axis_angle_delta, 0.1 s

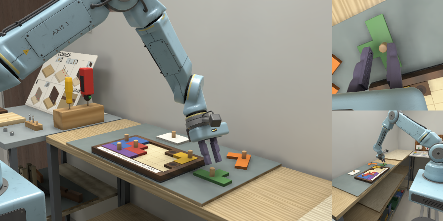R 586 -194 65, -8 -47 -88, -99 15 0, 23. Base. Camera -116 -781 413, 66 71 -23, 73 -68 1

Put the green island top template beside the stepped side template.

position: 0.0 0.0 -0.4; rotation: -0.35 -0.33 0.88 0.1
